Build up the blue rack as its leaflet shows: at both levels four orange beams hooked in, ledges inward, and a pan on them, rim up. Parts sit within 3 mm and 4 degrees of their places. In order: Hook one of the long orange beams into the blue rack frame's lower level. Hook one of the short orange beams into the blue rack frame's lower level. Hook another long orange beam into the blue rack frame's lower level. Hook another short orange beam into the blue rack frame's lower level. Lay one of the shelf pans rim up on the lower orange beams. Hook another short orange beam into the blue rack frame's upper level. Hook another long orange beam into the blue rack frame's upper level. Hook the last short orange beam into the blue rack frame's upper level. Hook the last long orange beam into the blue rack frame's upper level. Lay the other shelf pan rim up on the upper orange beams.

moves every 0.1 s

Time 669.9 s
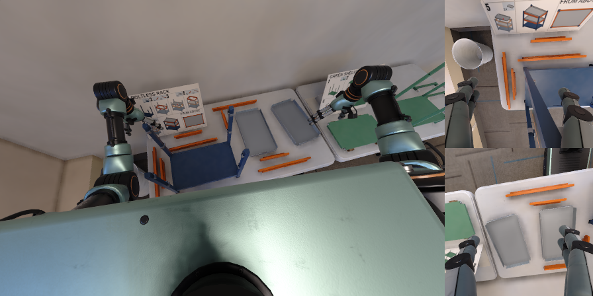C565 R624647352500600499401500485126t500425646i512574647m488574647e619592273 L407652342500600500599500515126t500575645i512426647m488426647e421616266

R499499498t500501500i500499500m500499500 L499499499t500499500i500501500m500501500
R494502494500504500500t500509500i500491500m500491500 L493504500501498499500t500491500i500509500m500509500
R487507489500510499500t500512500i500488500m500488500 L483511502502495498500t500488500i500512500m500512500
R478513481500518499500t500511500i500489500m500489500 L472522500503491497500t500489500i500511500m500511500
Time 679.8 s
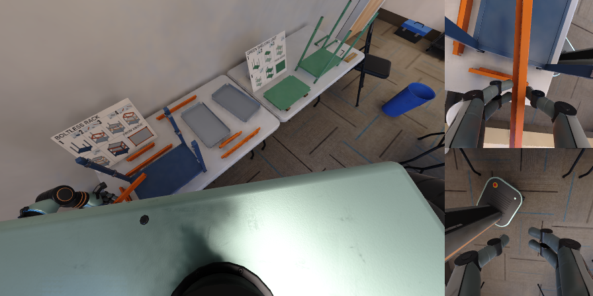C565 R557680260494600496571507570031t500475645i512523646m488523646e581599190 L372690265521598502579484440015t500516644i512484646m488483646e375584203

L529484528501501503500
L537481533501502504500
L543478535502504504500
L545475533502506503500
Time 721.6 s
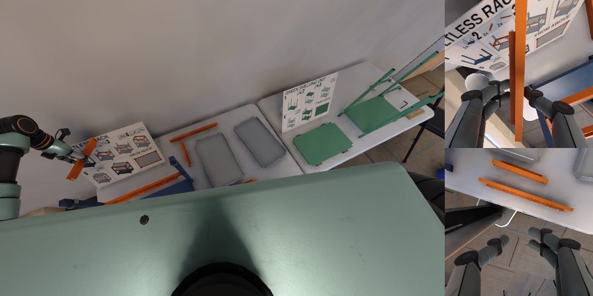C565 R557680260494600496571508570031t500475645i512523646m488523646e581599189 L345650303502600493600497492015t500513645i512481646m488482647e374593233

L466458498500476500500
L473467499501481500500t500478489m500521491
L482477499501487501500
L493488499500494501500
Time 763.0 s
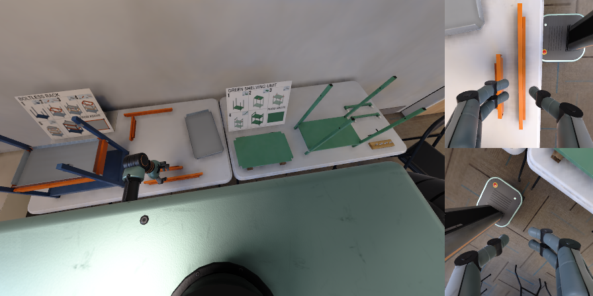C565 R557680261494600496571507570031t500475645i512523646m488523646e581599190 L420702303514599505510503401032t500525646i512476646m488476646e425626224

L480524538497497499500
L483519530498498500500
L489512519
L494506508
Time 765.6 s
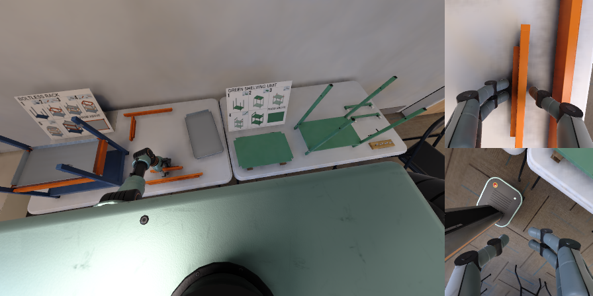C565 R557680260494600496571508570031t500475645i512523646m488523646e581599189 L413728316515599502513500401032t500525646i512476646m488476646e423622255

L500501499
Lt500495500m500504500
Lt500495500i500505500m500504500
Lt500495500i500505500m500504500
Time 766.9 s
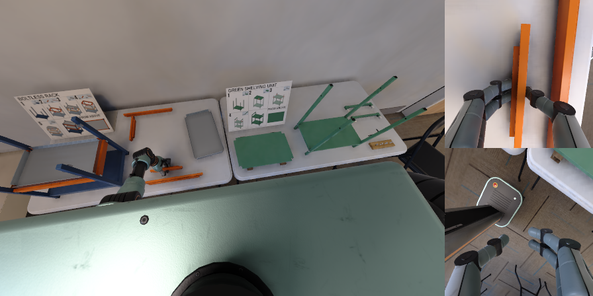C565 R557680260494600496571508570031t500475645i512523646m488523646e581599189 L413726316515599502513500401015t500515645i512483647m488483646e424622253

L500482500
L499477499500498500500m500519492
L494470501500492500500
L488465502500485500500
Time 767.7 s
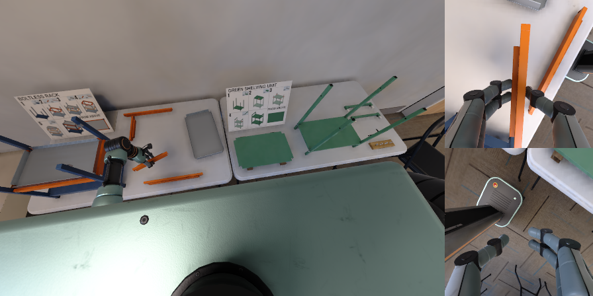C565 R557680260494600496571508570031t500475645i512523646m488523646e581599189 L399693319513599509556500417015t500515645i512483647m488483646e412622238

L469446507500474500500
L470446506499474500500
L470445505500474500500
L470445504500475500500
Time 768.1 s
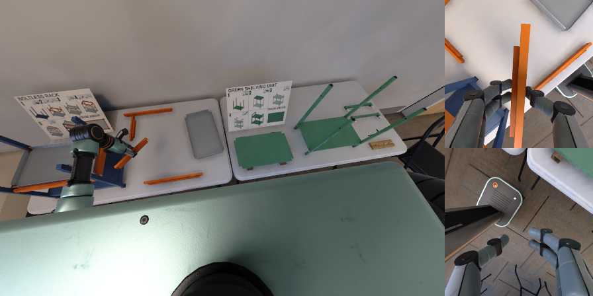C565 R557680260494600496571508570031t500475645i512523646m488523646e581599189 L385669322508599514583501445015t500515645i512483647m488483646e397615236

L469446502500475500500
L467445502500475500500
L466448500500476500500
L464449498500477501500
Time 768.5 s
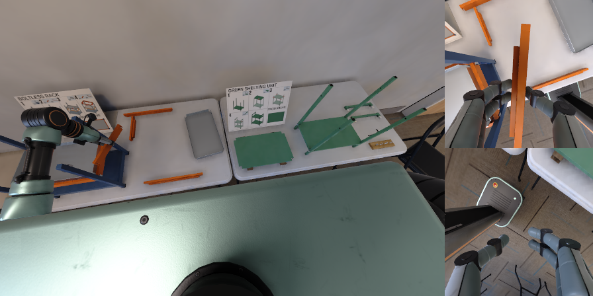C565 R557680260494600496571508570031t500475645i512523646m488523646e581599189 L370646323502599516598501479015t500515645i512483647m488483646e382602236

L463453497500478501500
L466459497500481500500
L473467496500486500500
L482478497500491501500
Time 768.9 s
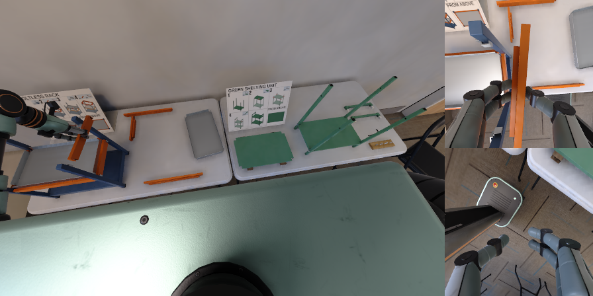C565 R557680260494600496571508570031t500475645i512523646m488523646e581599189 L357631321498599516600501504015t500515645i512483647m488483646e372589235

L491488498
hold
L502499499500500500500
L502499499
Lt500477489m500520491
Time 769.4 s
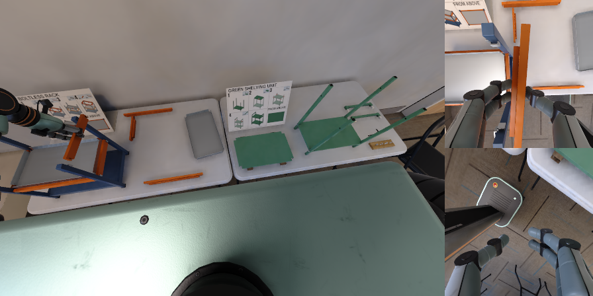C565 R557680260494600496571508570031t500475645i512523646m488523646e581599189 L355629321497599516600502507015t500515645i512483647m488483646e371587235

hold
hold
hold
L502497499
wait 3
L497501498500501501500
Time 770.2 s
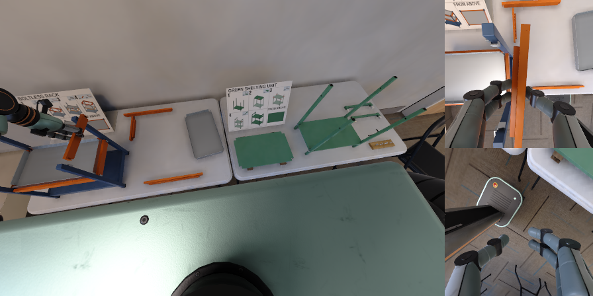C565 R557680260494600496571508570031t500475645i512523646m488523646e581599189 L355629321497599516600502507015t500515645i512483647m488483646e370586235

L492504497
L489506497500501501500
L488506497
L489505496500501500500
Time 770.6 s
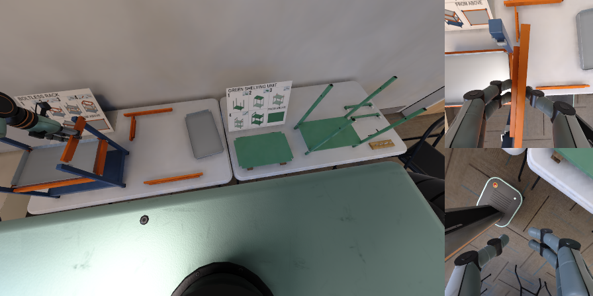C565 R557680260494600496571508570031t500475645i512523646m488523646e581599189 L350631320496599516600503505015t500515645i512483647m488483646e370586235

L490504495
L492502495500499501500
L494501494500498501500
L496500495500496500500
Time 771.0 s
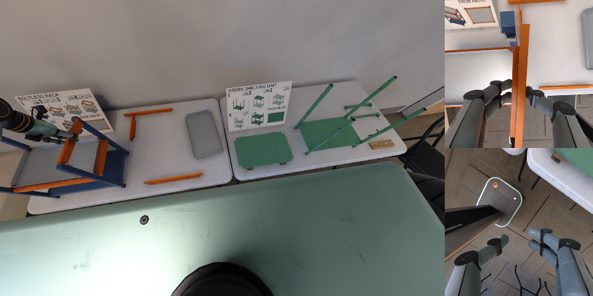C565 R557680260494600496571508570031t500475645i512523646m488523646e581599189 L346633318496599516600503506015t500515645i512483647m488484646e369584233

L496501496500494500500
L495501497500493500500
L495502498500493500500
L498504499
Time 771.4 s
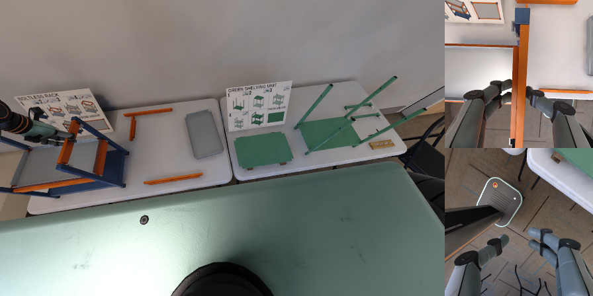C565 R557680260494600496571508570031t500475645i512523646m488523646e581599189 L343635318495599515599503516015t500515645i512483647m488484646e370585233

L500506500
L501507500
L502508499
L502508499
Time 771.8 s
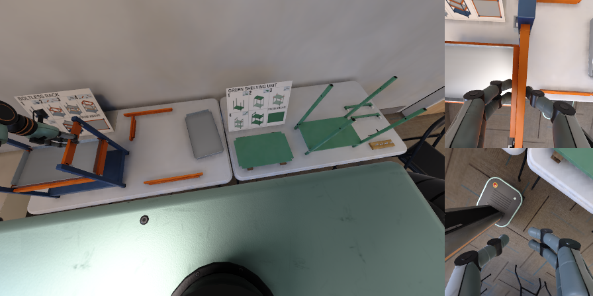C565 R557680260494600496571508570031t500475645i512523646m488523646e581599189 L343638318495599515599503516015t500515645i512484647m488484646e371587234

L501508499
L501504499
hold
hold
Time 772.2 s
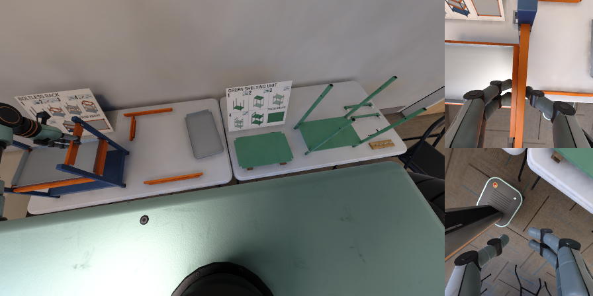C565 R557680260494600496571508570031t500475645i512523646m488523646e581599189 L343641318495599515599503516015t500515645i512483647m488484646e371588234

R505510502501498500500 Lt500483493i500516494m500515494
R509523505503497501500 Lt500494498i500506498m500505498
R514536508505495502500 L502498500t500501500i500499500m500499500
R518544510507493503500 L502497500t500502500i500498500m500498500
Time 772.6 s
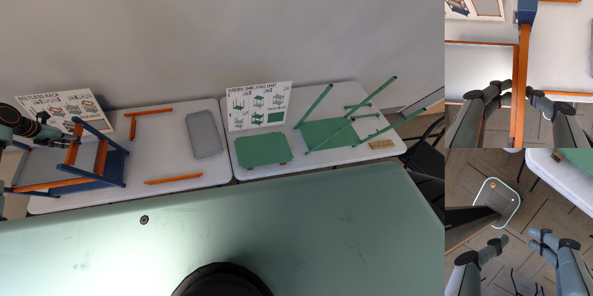C565 R561690263493600499567505574031t500475645i512523646m488523646e585600193 L343640318495599515599503516017t500517645i512482647m488482646e371588234

R518545511507493503500 L501493500t500503500i500497500m500497500
R517542510506494503500 L501488499t500504500i500496500m500496500
R514532507505495502500 L501482499t500507500i500495500m500494500
R511521504504497501500 L502477498500501500500m500497500
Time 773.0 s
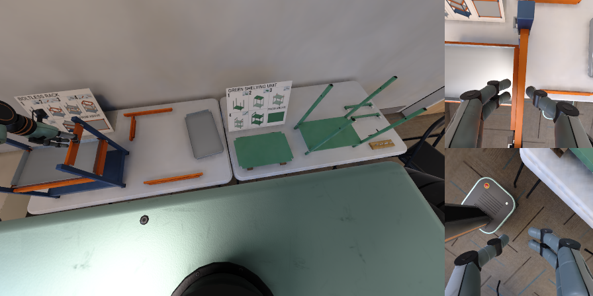C565 R568708267488599507560501580031t500475645i512523646m488523646e590604199 L343636318494599515599503516026t500521645i512478647m488478646e370586234

R505510501503499501500 L509476497499505500500m500498500
R502503500 L519477493497510500500
R501500499500500500500 L534482488496515500500
L546488484495517500500
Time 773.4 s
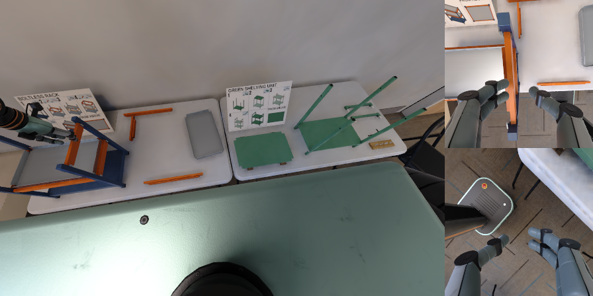C565 R569711268488599509559500581031t500475645i512523646m488523646e590605200 L352627315496599512600504502032t500525645i512476647m488476646e367579231

L551501480495515500500
L552513478496513499500
L551524477496511499500
L548531477497509499500
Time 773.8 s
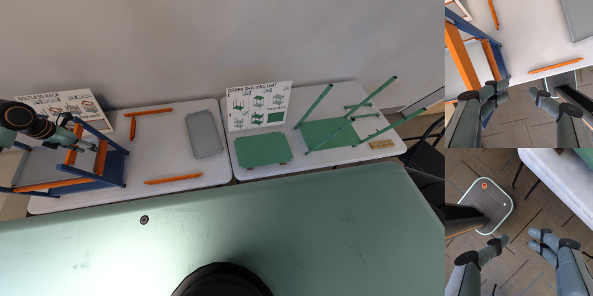C565 R569711268488599509559500581031t500475645i512523646m488523646e590605201 L373632306498600506598503481032t500525645i512476647m488476646e366577224

L544534477498507498500
L543536475498506498500
L542535473498506498500
L541534472498505499500
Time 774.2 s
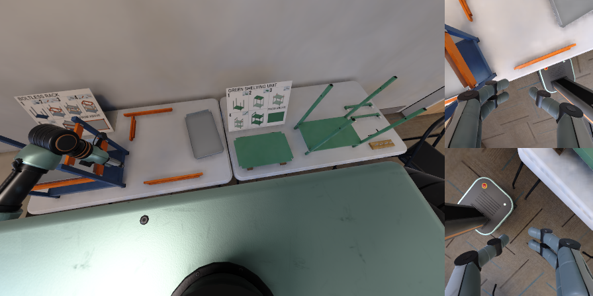C565 R569711268488599509559500581031t500475645i512523646m488523646e590605200 L392648296500600504596501472032t500525645i512476647m488476646e373589216

L540534469498505499500
L539532467499505498500
L538529464499505498500
L537526462499505499500
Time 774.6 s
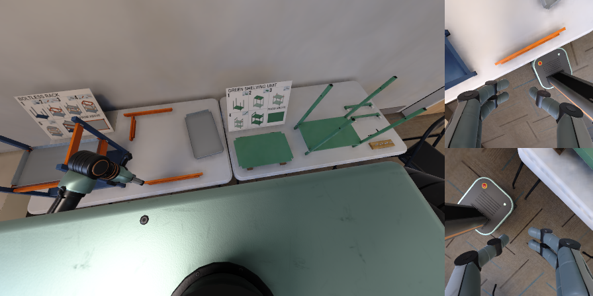C565 R569711268488599509559500581031t500475645i512523646m488523646e590605201 L409662281503600502593498464032t500525645i512476647m488476646e389603203

L537525458498505499500
L536523456498504498500
L534521456499504498500
L532519455499504499500
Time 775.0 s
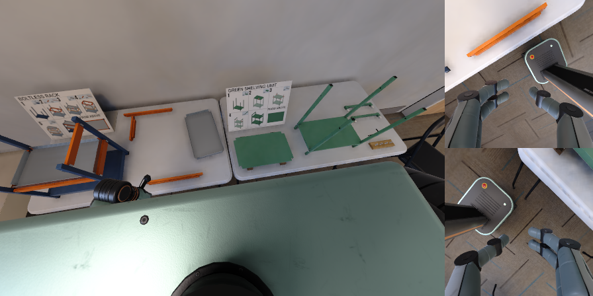C565 R569711268488599509559500581031t500475645i512523646m488523646e590605201 L425673262505600499591495458032t500525645i512476647m488476646e412608184

L529517456499503499500
L525515460499503498500
L519512469
L513508479500501499500
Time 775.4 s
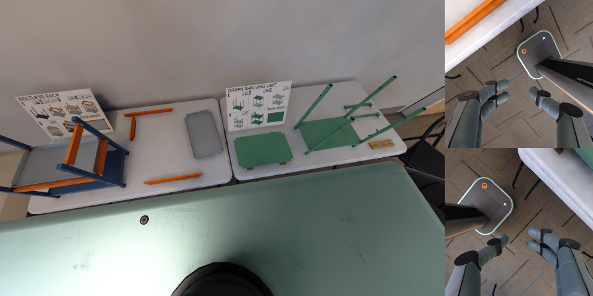C565 R569711268487599509559500581031t500475645i512523646m488523646e589605201 L435679245507600498589493454032t500525645i512476647m488476646e432601170

L506504490
hold
hold
hold
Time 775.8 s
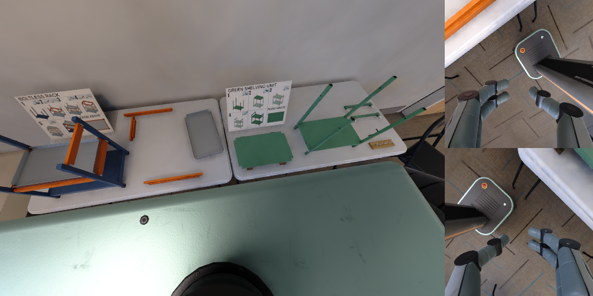C565 R569711268487599509559500581031t500475645i512523646m488523646e590605201 L437680242507600498589493454032t500525645i512476647m488476646e436599168

hold
hold
L499500501
L499501502
hold
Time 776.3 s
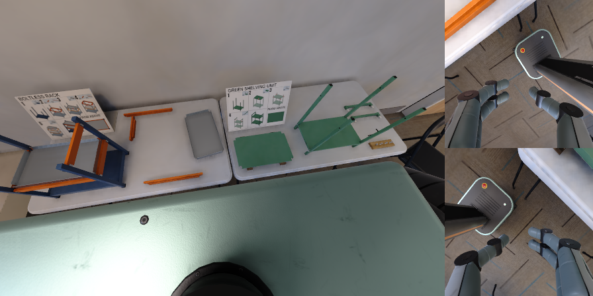C565 R569711268487599509559500581031t500475645i512523646m488523646e589605201 L437681243507600498589493454032t500525645i512476647m488476646e435599168

hold
hold
B501503504
B503512515
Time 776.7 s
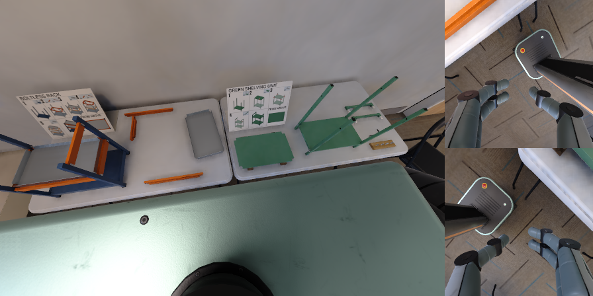C565 R568711268487599509559500581031t500475645i512523646m488523646e589605200 L436680243507600498589493454032t500525645i512476647m488476646e435599169

B506524531
B508536546
B510545558
B511551565
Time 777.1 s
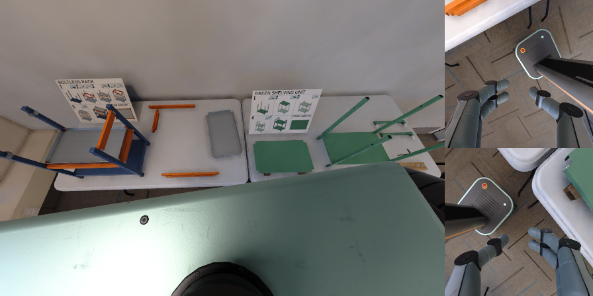C565 R568711268487599509559500581031t500475645i512523646m488523646e591605198 L436681243507600498588493454032t500525645i512476647m488476646e435599169

B511553568
B511551565
B510546559
B508538549
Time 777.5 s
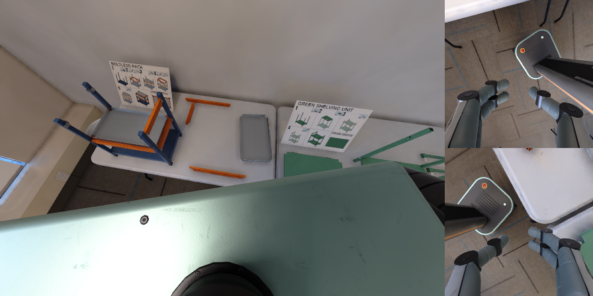C565 R569711268488599509559500581031t500475645i512523646m488523646e592605199 L438681242508600498589492454032t500525645i512476647m488476646e438599169

B505526535
L503498499 B503515520
B503506510
B509508515
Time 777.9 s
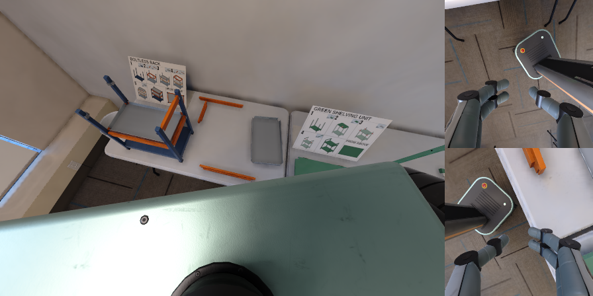C565 R569711268488599509559500581031t500475645i512523646m488523646e591605201 L437681243507600498589493454032t500525645i512476647m488476646e436599169

B517517530
B525528546
B531536559
B535541565
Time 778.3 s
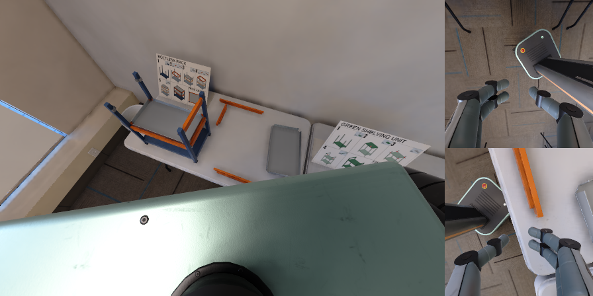C565 R567711269487599509559500581031t500475645i512523646m488523646e589605197 L436680243507600498589493454032t500525645i512476647m488476646e434599169

B536541567
B535540566
B531536561
B525530550
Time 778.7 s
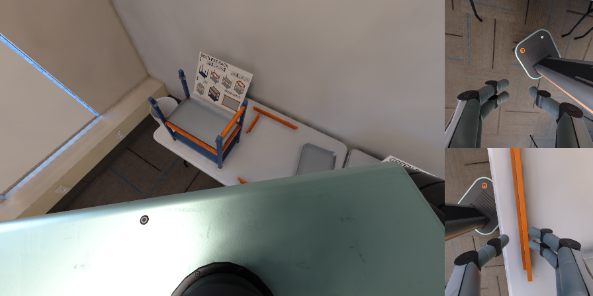C565 R569711267488599509559500581031t500475645i512523646m488523646e591605197 L437681242508600498589492454032t500525645i512476647m488476646e436599167

B519521536
B511511520
hold
hold
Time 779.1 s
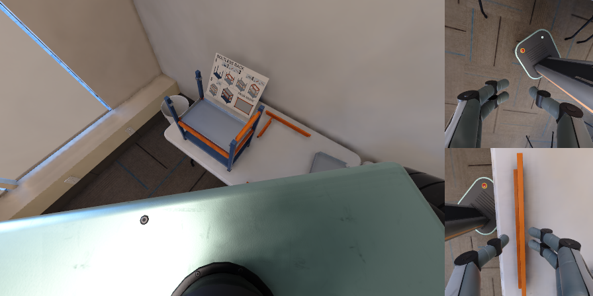C565 R570710267488599509559500581031t500475645i512523646m488523646e591605200 L438681242508600498588492454032t500525645i512476647m488476646e437599167

hold
hold
hold
hold
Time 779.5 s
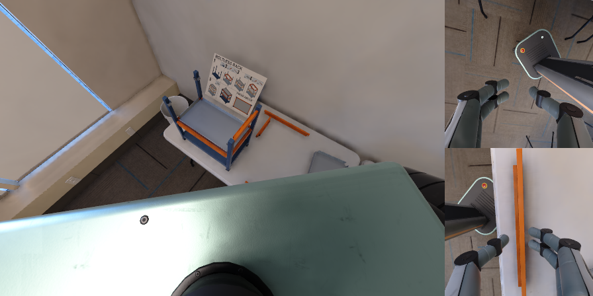C565 R569711268487599509559500581031t500475645i512523646m488523646e589605201 L437680243507600498589493454032t500525645i512476647m488476646e435599168

hold
hold
hold
R504511498
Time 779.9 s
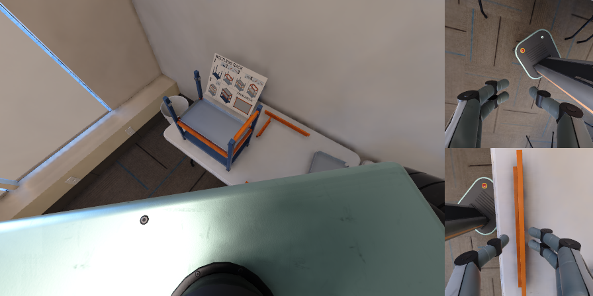C565 R569711268487599509559500581031t500475645i512523646m488523646e589605201 L437681243507600498589493454032t500525645i512476647m488476646e435599168

R507522497500501500500
R505528498
R503530500
R501526500
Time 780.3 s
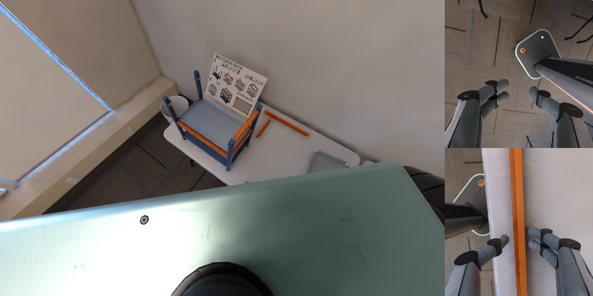C565 R571724267487599509560500580031t500475645i512523646m488523646e586610205 L437681243507600498589493454032t500525645i512476647m488476646e435599168

R500520500
R500511500
hold
hold
hold
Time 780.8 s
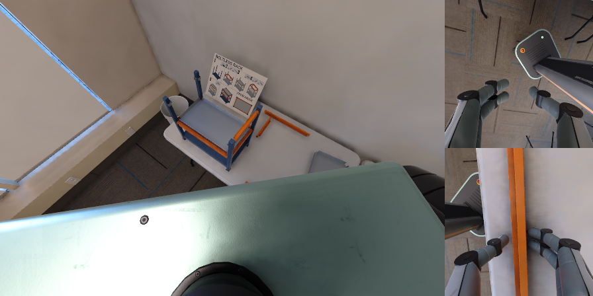C565 R571728267487599510560500580031t500475645i512523646m488523646e584612207 L437681243507600498589493454032t500525645i512476647m488476646e435599168

R500500500t500504500i500496500m500496500
hold
R500500501
Rt500504500i500496500m500496500
Rt500504500i500496500m500496500
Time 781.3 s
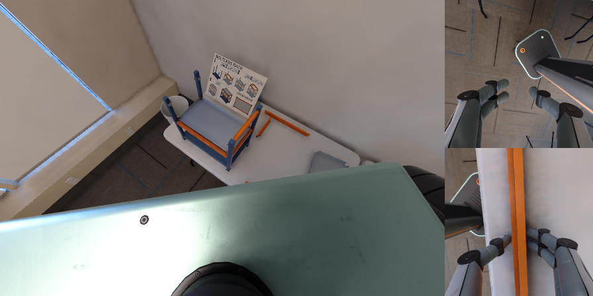C565 R571728267488599510560500580023t500480645i512519646m488519646e584612207 L437681243507600498589493454032t500525645i512476647m488476646e435599168

Ri500496500
Rt500501500i500496500m500496500
R500500500t500503499i500498499m500498499
Rt500513495i500491497m500491497
Rt500522490i500484494m500484494
R500498500t500524488i500482492m500482492
